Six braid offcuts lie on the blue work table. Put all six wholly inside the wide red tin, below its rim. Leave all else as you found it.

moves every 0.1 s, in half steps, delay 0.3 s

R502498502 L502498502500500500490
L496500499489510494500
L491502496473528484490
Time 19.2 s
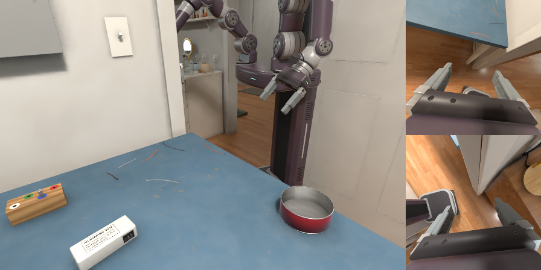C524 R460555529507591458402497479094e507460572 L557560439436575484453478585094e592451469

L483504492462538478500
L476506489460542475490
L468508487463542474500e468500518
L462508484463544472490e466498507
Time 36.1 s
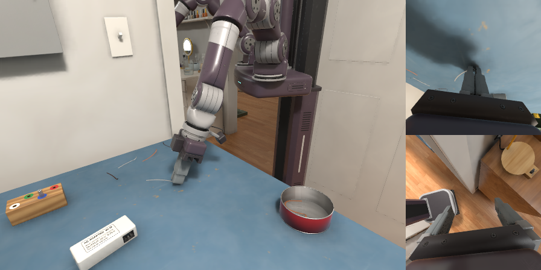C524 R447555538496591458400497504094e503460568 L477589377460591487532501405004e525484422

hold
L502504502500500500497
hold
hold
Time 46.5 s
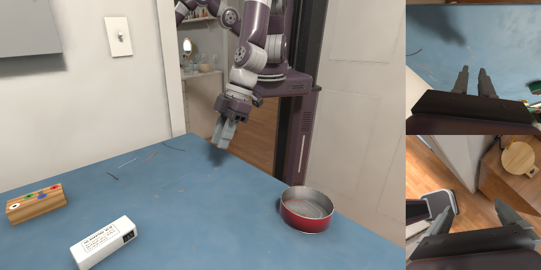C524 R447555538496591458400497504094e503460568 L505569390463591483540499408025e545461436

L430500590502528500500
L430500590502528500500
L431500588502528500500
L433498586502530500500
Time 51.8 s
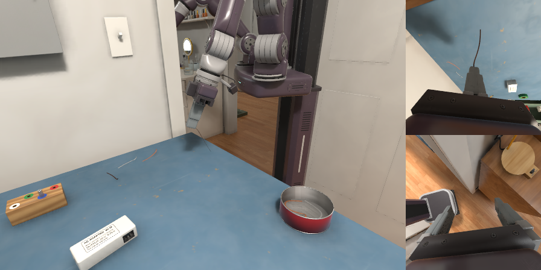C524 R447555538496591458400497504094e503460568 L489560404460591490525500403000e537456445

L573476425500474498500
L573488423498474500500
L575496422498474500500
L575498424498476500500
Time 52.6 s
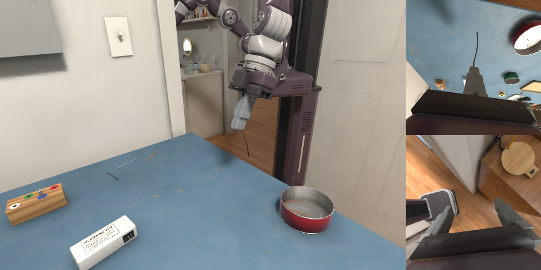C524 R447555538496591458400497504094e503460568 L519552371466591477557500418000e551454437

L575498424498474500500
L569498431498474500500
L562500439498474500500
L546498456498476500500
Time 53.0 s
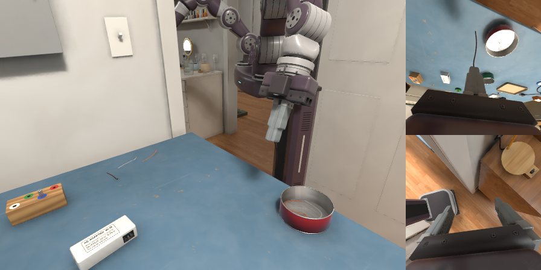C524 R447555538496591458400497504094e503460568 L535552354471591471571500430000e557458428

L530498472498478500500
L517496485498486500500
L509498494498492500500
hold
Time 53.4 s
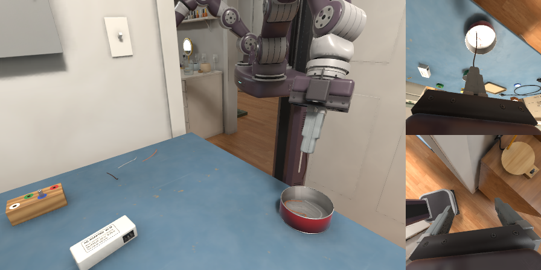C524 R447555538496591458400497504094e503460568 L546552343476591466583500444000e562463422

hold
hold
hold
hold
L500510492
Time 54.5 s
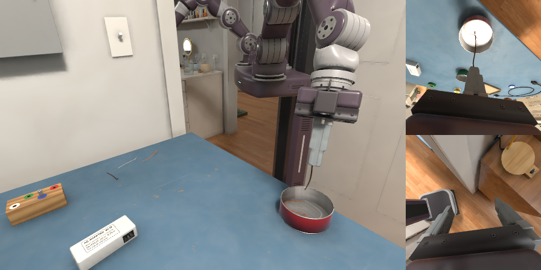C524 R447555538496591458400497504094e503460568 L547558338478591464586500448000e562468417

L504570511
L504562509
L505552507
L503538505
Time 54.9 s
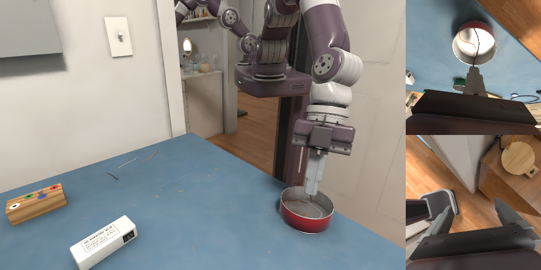C524 R447555538496591458400497504094e503460568 L547573337478591464586500448000e561477412

L501528506500500500514
L502512502
hold
hold
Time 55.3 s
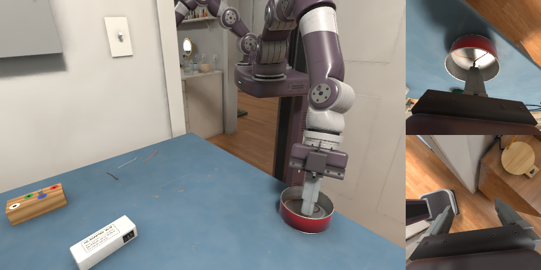C524 R447555538496591458400497504094e503460568 L547585338478591464586500448000e562485409

hold
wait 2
L500478502
L497454504500502500500
L488432508500508500500
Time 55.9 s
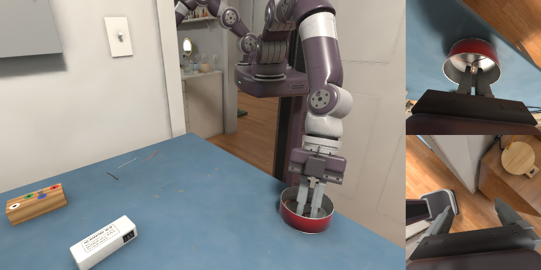C524 R447555538496591458400497504094e503460568 L547587338478591464586500448014e562486408

L474424515502516498500
L450436524502522498500
L426456534502524498500
L412478541504524499500
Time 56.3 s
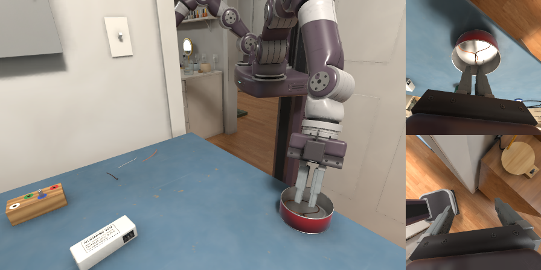C524 R447555538496591458400497504094e503460568 L545577339477591465583500445014e561480411

Re500502500 L407490544502524498504e455484509
L407498546502524500500
L407500546502524500500
L407498544502524502500
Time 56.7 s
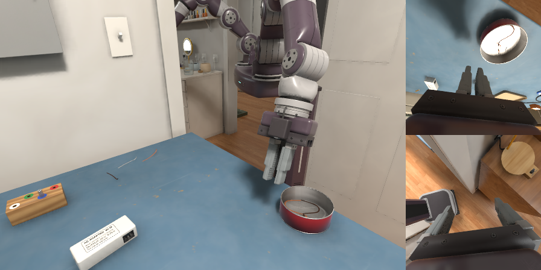C524 R447555538496591458400497504094e503460568 L529569347473592471573499431017e554473416

L407498544502524502505
L405500544502524502500
L407500544502524502500
L407498544500524502500
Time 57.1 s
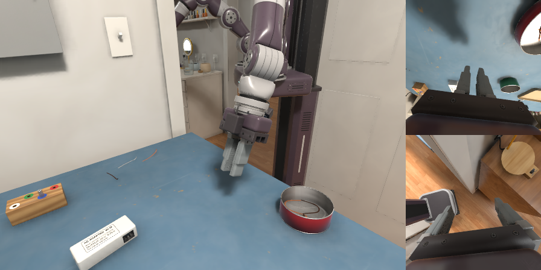C524 R447555538496591458400497504094e503460568 L508569356469592477560500420023e545471419

L407498546500524502505
L407498546501524504500
L405498544499524504500
L405498544499524504500
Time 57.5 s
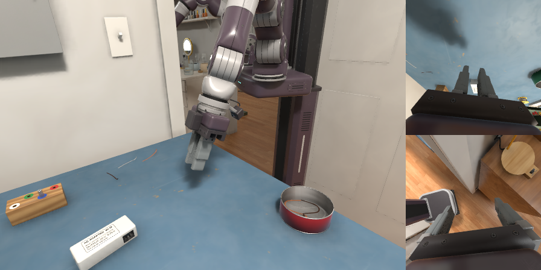C524 R447555538496591458400497504094e503460568 L488570366465592483544500410028e534472422

L407498544499524504500
L408498542499524506500
L410498543499524506500
L419498538499524506500
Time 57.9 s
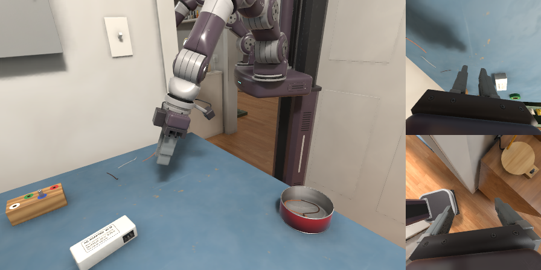C524 R447555538496591458400497504094e504460568 L467570375461592489528501404028e524475425

L432498533499522506500
L450496524499518506500
L470496516499516506500
L486496507
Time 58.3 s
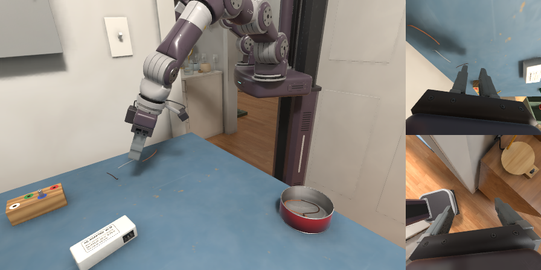C524 R447555538496591458400497504094e504460568 L449570383458590496511501401028e515481428

L495498503500504502500
hold
hold
hold
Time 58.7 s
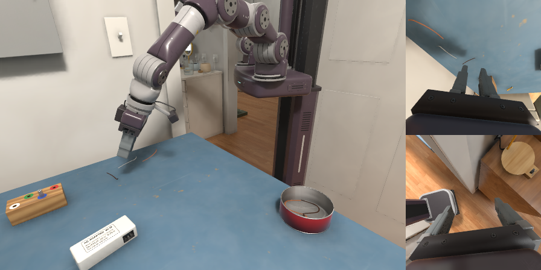C524 R447555538496591458400497504094e504460568 L442570386455589500501500400028e512484428

L492510500
L480524498500498502500
L470536496
L464540495
L466542495500500502500
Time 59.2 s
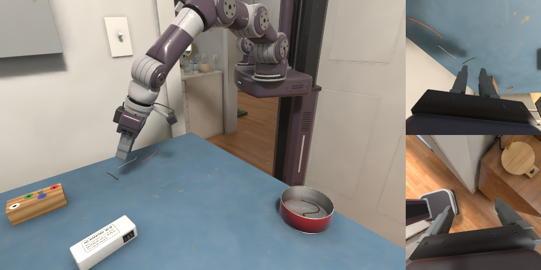C524 R447555538496591458400497504094e504460568 L441572386455589500501500400028e511486428

L472538496499498504500
L484534499
L494528501
L500522502
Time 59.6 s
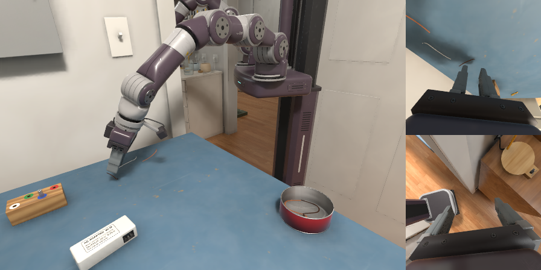C524 R447555538496591458400497504094e504460568 L433581385454589500501501400028e506498427

L502516502500500502492
L502512502
L502510500498500500479
L502508500
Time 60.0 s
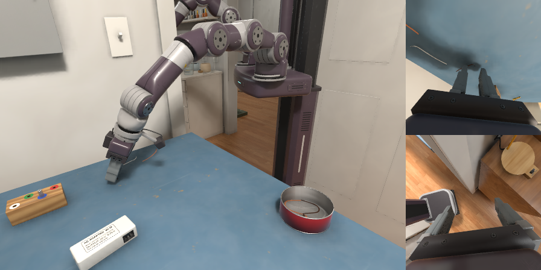C524 R447555538496591458400497504094e504460568 L431587384453588499502500400028e505505426

L502506502
L503506505
hold
hold
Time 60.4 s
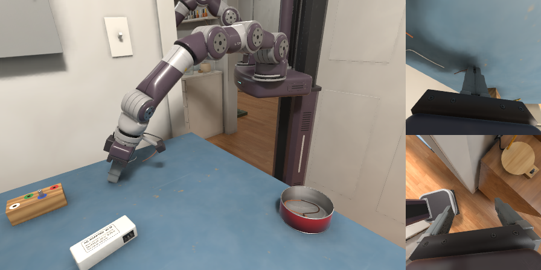C524 R447555538496591458400497504094e504460568 L431589384453588499502500400004e505507426

hold
hold
L503506505502500500497
hold
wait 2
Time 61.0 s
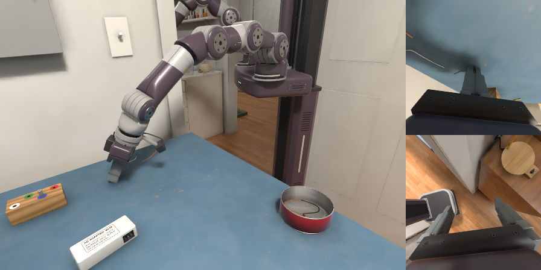C524 R447555538496591458400497504094e503460568 L431589384453588498502499400004e505507426

hold
hold
L520496500
L540484494
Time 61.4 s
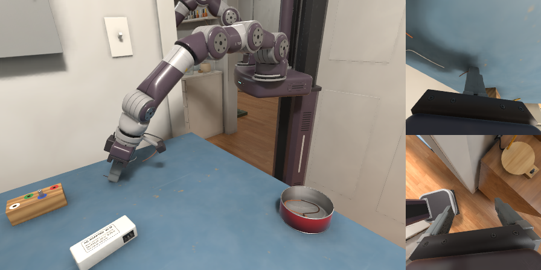C524 R447555538496591458400497504094e503460568 L431589384453588499502500400000e505507426

L561468484500492500500
L574454477500482500500
L585450475500478498500
L589448473500478498500
L590448472500478498500
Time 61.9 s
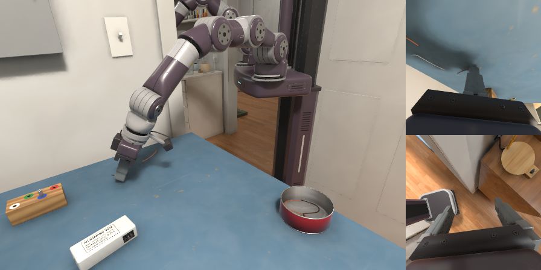C524 R447555538496591458400497504094e504460568 L439587382453588498505500400000e509500425

L590450472503478496500
L590450472503478496500
L592450472500478498500
L594452472500478498500
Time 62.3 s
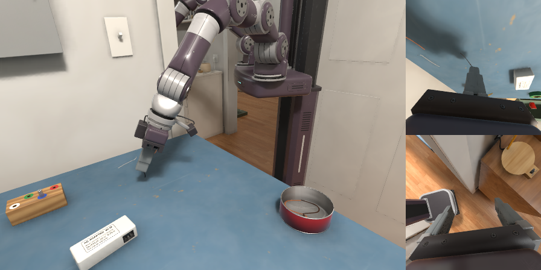C524 R447555538496591458400497504094e504460568 L457576376454588490521500402000e519484424

L595458473500478498500
L596466469500476498500
L598474469503476496500
L600484470503478496500
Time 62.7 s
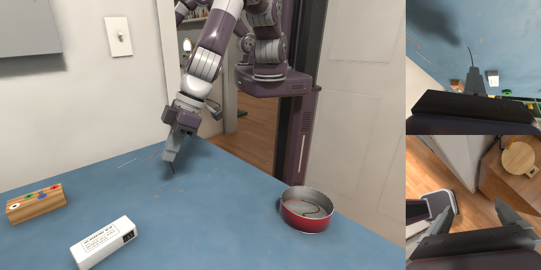C524 R447555538496591458400497504094e504460568 L477567369457589484537501407000e530473425

L603492468500478498500
L603496468500476498500
Re500502500 L602498470500476498500e544488487
L602498470500478498500
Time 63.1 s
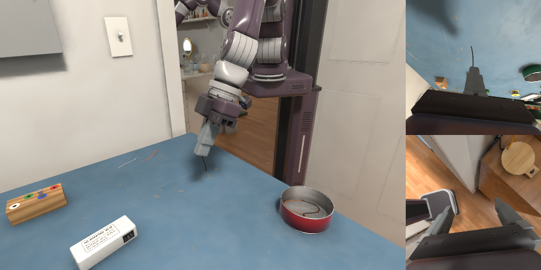C524 R447555538496591458400497504094e503460568 L497561362461589478552501414000e541467425

L605498468500478498500
L605498468500476498500
L603498468500476498500
L594496470500478498500
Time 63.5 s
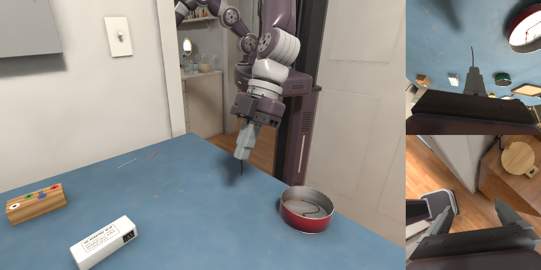C524 R447555538496591458400497504094e504460568 L519561355466590472565501424000e551465422

L583498474499478496500
L561498482499478496500
L541498490500480498500
L524498495500486498500
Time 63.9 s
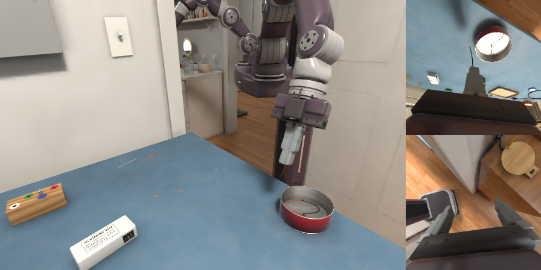C524 R447555538496591458400497504094e503460568 L540561348471590468577502436000e560465420

L511496498
L506496501498498500500
hold
L502498500
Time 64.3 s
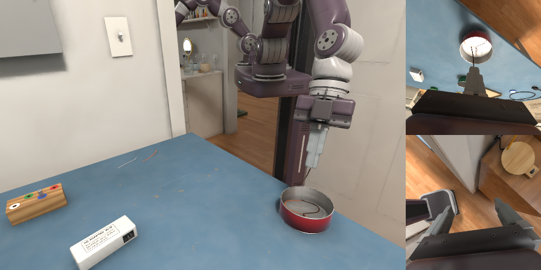C524 R447555538496591458400497504094e503460568 L550562345477591464585500447000e563466419

hold
hold
hold
hold
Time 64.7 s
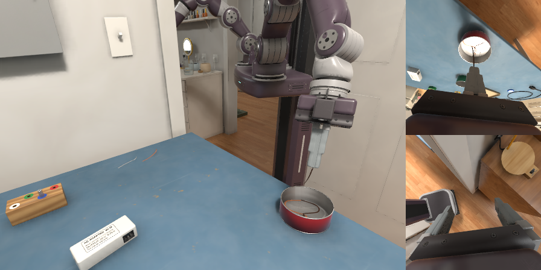C524 R447555538496591458400497504094e503460568 L550561345478590464585500448000e563466420

hold
hold
hold
hold
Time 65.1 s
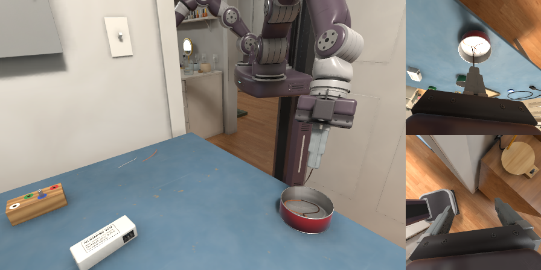C524 R447555538496591458400497504094e503460568 L550562345478591464585500448000e563466420

L496506489
L492516478
L492536480
L494552489
L498564498
L500568502
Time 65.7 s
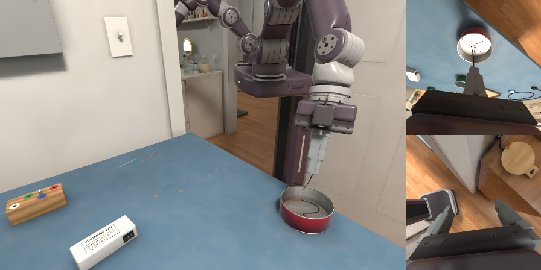C524 R447555538496591458400497504094e503460568 L549564342478591464585500448000e563468417

L501564504
L502554502
L502540502500498500500
L502528502500498500514
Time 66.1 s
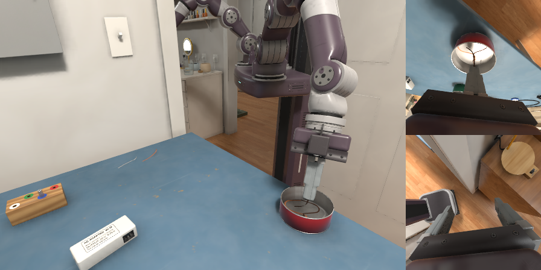C524 R447555538496591458400497504094e503460568 L548579341478591464585500448000e562477412

L502512502
L502502502
hold
hold
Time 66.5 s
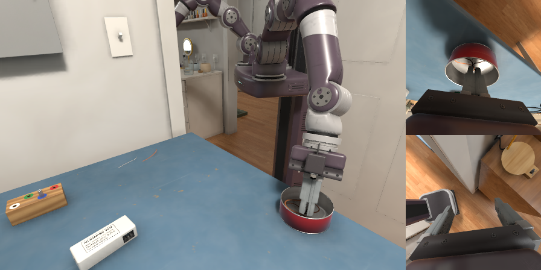C524 R447555538496591458400497504094e503460568 L548587341478591464586500448014e562484409

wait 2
L502476502
L499452504
L490430510500504500500
L475422521500508500500
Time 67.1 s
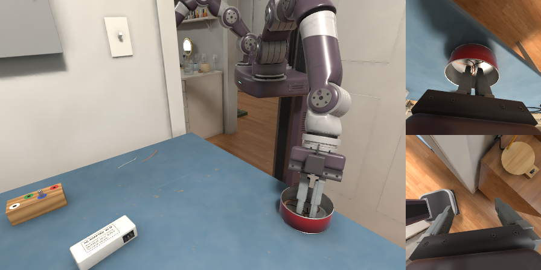C524 R447555538496591458400497504094e503460568 L548587341478591464586500449014e562484409

L453436539500508500500
L432458553502508500500
L420480561502508500500
L417492565500508500503
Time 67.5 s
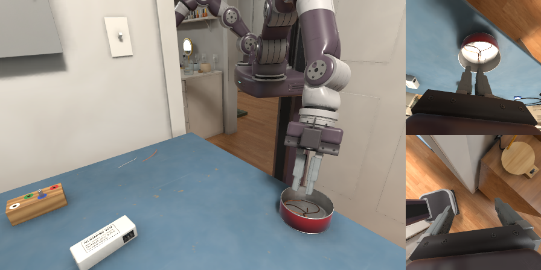C524 R447555538496591458400497504094e503460568 L544572344477590464584499446014e561474414

L417498567500510500500
L417500567502510500500
L419500565502510500500
L417498565500508502505
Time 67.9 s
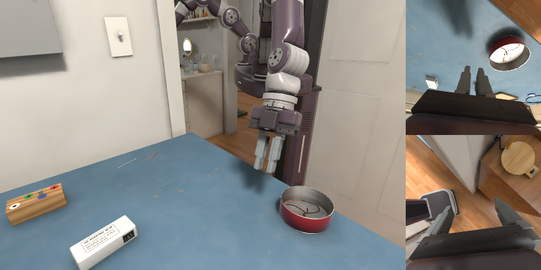C524 R447555538496591458400497504094e503460568 L527569357476591465581499441017e552466422

L417498567500508502500
L419498567502510500500
L417498565502510500500
L417500565502508500504
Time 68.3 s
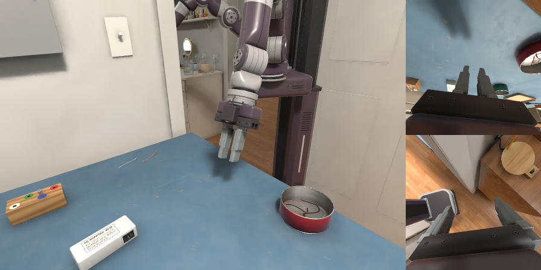C524 R447555538496591458400497504094e504460568 L509569371473590467577499436022e543463428

L417498565500508500500
L418498563500508502500
L427498554500508502500
L437496546500508500500
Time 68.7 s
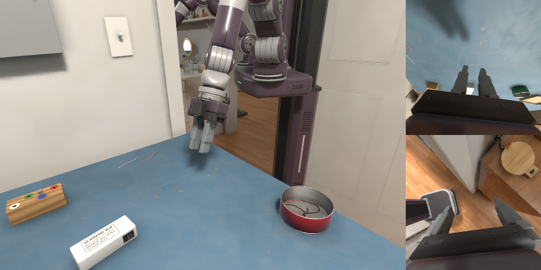C524 R447555538496591458400497504094e504460568 L491570384472591469573499431026e532461434

L440496545
Re496498499 L430496551500506498503e461508531
L416496558498508498500e459516542
L413496566496508497500e457520550
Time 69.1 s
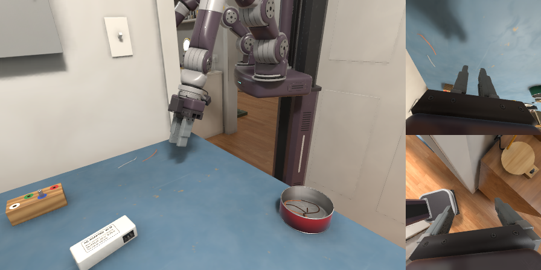C524 R447555538496591458400497504094e504460568 L476570396468590471568500427026e523460439

L406492570496508499500e451516547
L422500561500508500500e458518534
L441502549502508502500e468516526
L458500534502506502500e478512518
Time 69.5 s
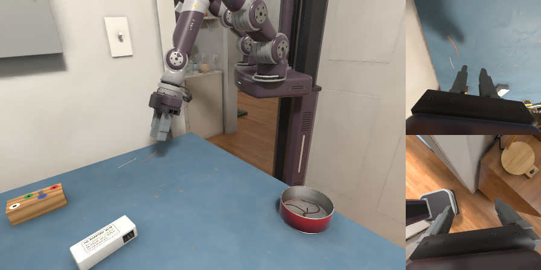C524 R447555538496591458400497504094e504460568 L458570409468591473564500423029e514462446

L475500523500506502500e486510509
L489498512e493506505
L499498506e496504501
L502498502502500500500e498502500
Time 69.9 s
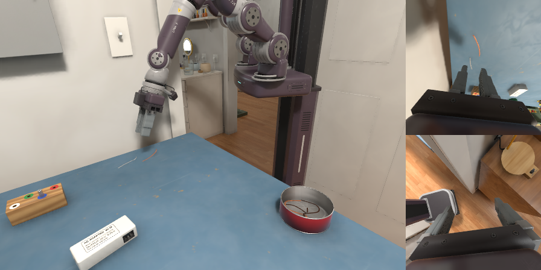C524 R447555538496591458400497504094e504460568 L446570418467591474560500420029e507466452

Le498502500
hold
hold
L491516494500502500500
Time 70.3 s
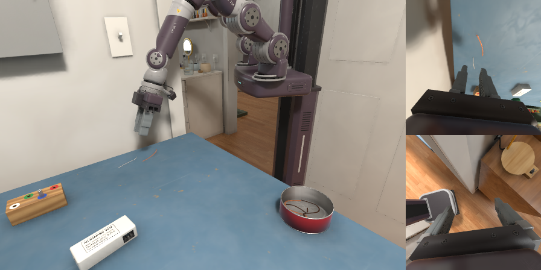C524 R447555538496591458400497504094e504460568 L445570419466591475559500420029e507466452

L478538487500504500500
L471552482500506500500
L469556481500506502500
L479550485500506502500
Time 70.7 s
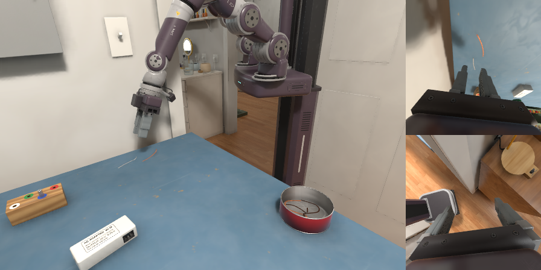C524 R447555538496591458400497504094e504460568 L443573418466591476559500419029e506468452

L489538492
L498526498
L500518500498500502491
L502514500
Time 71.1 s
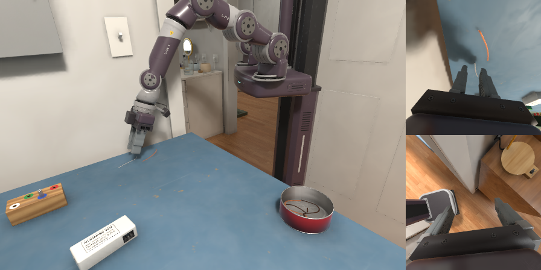C524 R447555538496591458400497504094e504460568 L438584414465591477555500416029e499479448

L502512502500500500487
L502508500
L502506500
L502506500
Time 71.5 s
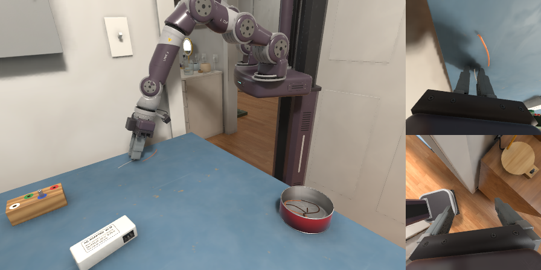C524 R447555538496591458400497504094e504460568 L437589414465591477555500416006e498483447

hold
hold
L502506500500500500497
hold
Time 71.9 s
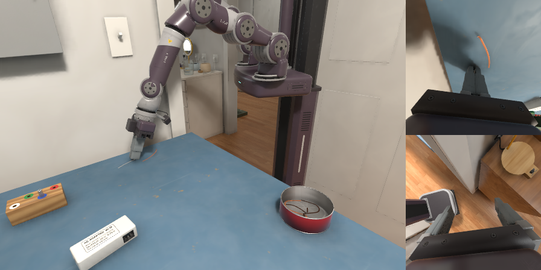C524 R447555538496591458400497504094e504460568 L437590414464590477555500416004e497484447

hold
hold
hold
hold
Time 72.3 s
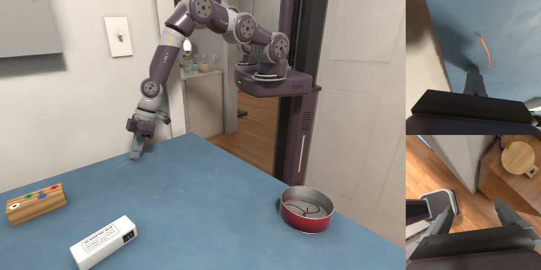C524 R447555538496591458400497504094e504460568 L437590414464590477555500416000e497484447

L519496490
L539484477
L560468465500496500500
L574456458500492500500
L581452453500490500500
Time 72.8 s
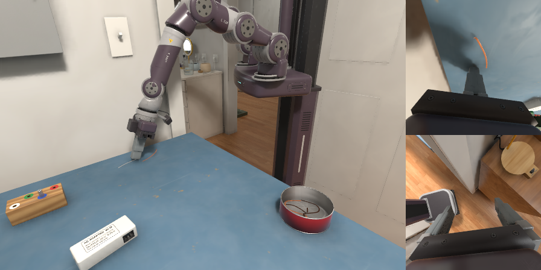C524 R447555538496591458400497504094e504460568 L440589413465591477555500416000e498483446

L584450450500490500500
L586450450500490498500
L584448448502490498500
L584448448502490500500
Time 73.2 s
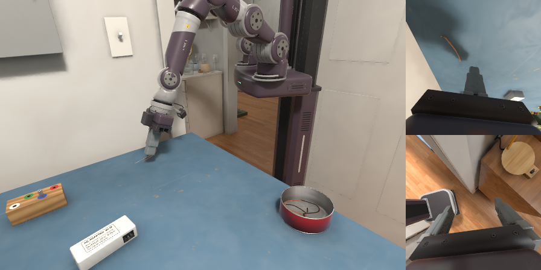C524 R447555538496591458400497504094e504460568 L455581403465590475560500420000e507473441

L588450449502492500500
L591454447500492500500
L593460448500490500500
L595470446500490500500
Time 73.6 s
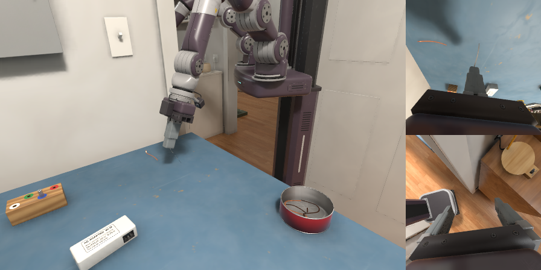C524 R447555538496591458400497504094e504460568 L473570392468591472565500424000e519463437

L597478446500490500500
L597486446500488500500
L597494446500488500500
L595498446500490500500
